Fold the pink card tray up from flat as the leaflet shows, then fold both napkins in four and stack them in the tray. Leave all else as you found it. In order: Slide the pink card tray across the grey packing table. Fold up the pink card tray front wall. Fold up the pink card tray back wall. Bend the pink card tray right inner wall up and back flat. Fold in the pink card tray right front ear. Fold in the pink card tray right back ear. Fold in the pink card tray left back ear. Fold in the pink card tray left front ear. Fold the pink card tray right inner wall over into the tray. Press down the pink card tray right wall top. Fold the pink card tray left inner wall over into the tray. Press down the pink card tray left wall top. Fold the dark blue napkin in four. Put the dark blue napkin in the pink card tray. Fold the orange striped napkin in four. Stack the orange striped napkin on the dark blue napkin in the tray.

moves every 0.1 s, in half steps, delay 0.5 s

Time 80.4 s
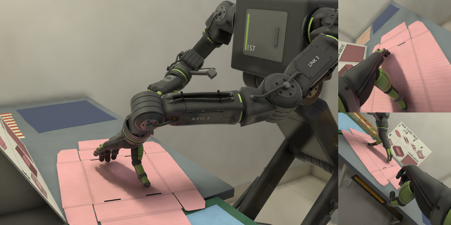C517 R497592524477594475437466431027t516517607i516576608m506544574r490540566l479539560e514583624 L479608460500600500559500419096t515537606i521370607m504370608r487369604l469375583e562556457

L504502516498496500500
L507500522498496500500t500499500
L507500524500496500500
L507500524500494498500
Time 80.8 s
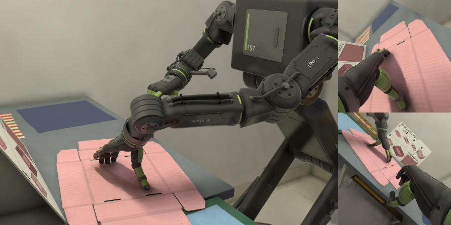C517 R497592524477594475437466431027t516517607i516576608m506544574r490540566l479539560e514583624 L479610460500600500559500419096t515537606i521370607m504370608r487369604l469375583e562556457

L507500524500494498500
L507500524500496500500
L505500518500496500500m501501501
L504500512
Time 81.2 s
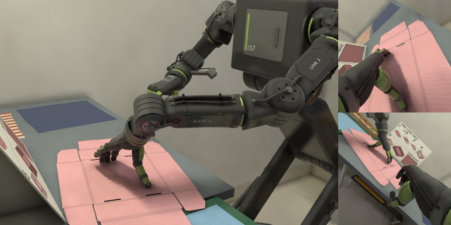C517 R497592524477594475437466430027t516517607i516576608m506544574r490540566l479539560e514583624 L480610463499600500561500421096t515537606i521370607m503369608r487369604l469375583e565559456

L502500508
L502500504t501500501
hold
hold
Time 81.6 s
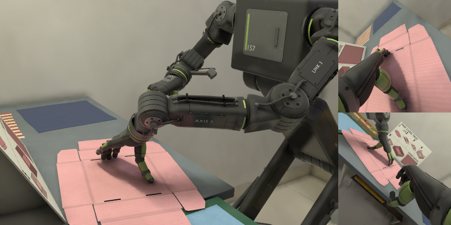C517 R497592524477594475437466430027t516517607i516576608m506544574r490540566l479539560e514583624 L480610468499600500564501423096t515536606i521370607m503369608r487369604l469375583e567562456

L504498500502500502500
L504498500506500506500e508502494
L502496500508500508500
L502496500510500508500
